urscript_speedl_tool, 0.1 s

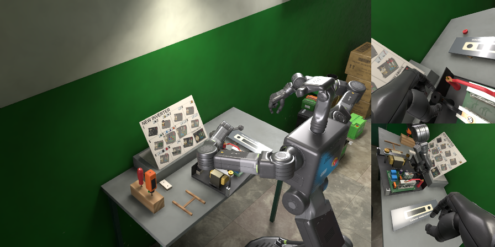R 517 1104 1690, 0 100 0, -100 0 1, 7, tips 15 31 124, 15 62 125, 6 43 74, -10 40 66, -21 39 60. L 189 1263 1575, 0 100 0, 27 0 -96, 17, tips 15 -24 124, 16 -70 125, 6 -43 74, -10 -40 66, -22 -40 59. Base. Camera 1375, 0 57 82, 100 1 0

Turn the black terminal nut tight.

speedl(in_tool([0.000, 0.000, 0.000, 0.00, 0.00, 0.00]), a=5) # right
rq_move(236) # right
set_thumb([0.000, 0.000, 0.000]) # right
set_index([0.000, 0.000, 0.000]) # right
set_middle([0.000, 0.000, 0.000]) # right
set_ring([0.000, 0.000, 0.000]) # right
set_little([0.000, 0.000, 0.000]) # right
speedl(in_tool([0.000, 0.000, 0.000, 0.00, 0.00, 0.00]), a=5) # left
rq_move(221) # left
set_thumb([0.000, -0.040, 0.000]) # left
set_index([0.000, 0.038, 0.000]) # left
set_middle([0.000, 0.000, 0.000]) # left
set_ring([0.000, 0.000, 0.000]) # left
set_little([0.000, 0.000, 0.000]) # left
set_base([0.000, 0.000, 0.00])
